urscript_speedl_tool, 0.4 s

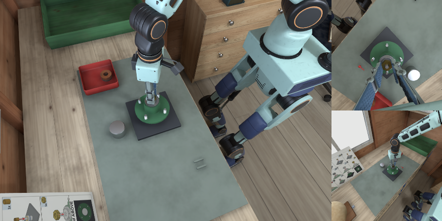R -30 599 430, 0 100 0, -15 0 -99, 26. Base. Camera 748, 2 85 52, 100 -3 0

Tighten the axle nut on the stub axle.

speedl(in_tool([0.000, 0.000, 0.000, 0.00, 0.00, 1.61]), a=5)
rq_move(221)
set_base([0.000, 0.000, 0.000])
